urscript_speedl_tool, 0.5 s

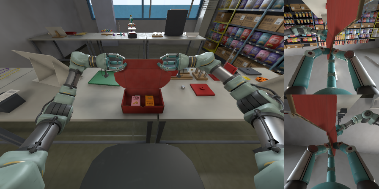R 101 235 519, -98 10 14, -17 -46 -87, 0, tips 0 -5 145, 6 7 146, -6 2 146. L -98 234 521, 99 10 13, -16 47 87, 0, tips 0 3 145, 8 -8 143, -6 -4 147. Base. Head 0 43. Camera 510, 0 68 73, 100 0 0

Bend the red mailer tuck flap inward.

speedl(in_tool([0.045, 0.012, 0.000, 0.00, 0.00, -1.19]), a=5) # right
rq_move(179) # right
set_thumb([0.000, 0.000, 0.000]) # right
set_index([0.001, -0.002, -0.001]) # right
set_middle([0.000, 0.000, 0.000]) # right
speedl(in_tool([0.045, -0.012, 0.001, 0.00, 0.01, 1.20]), a=5) # left
rq_move(185) # left
set_thumb([0.000, 0.000, 0.000]) # left
set_index([0.000, 0.003, -0.001]) # left
set_middle([0.000, 0.000, 0.000]) # left
set_base([0.000, 0.000, 0.000])
set_head([0.00, 0.00])
